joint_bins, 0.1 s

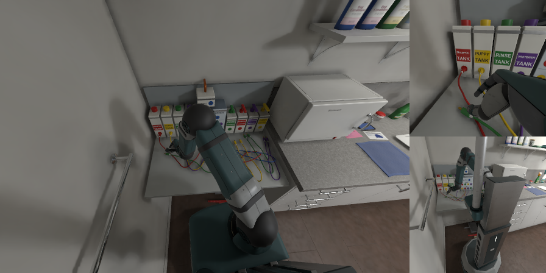R joints -27 49 114 -38 53, 581 301 912, 17 62 -76, 97 -22 3, 12, tips 15 28 124, 15 66 125, 7 43 74. Torso joints 712. Base. Head -10 49. Camera 17 160 1661, 64 -11 -76, -17 -99 0

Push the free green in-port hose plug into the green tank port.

127 132 125 127 128 32 128 128 128 128 128 128 128 128 128 128 128 128 128 128 128
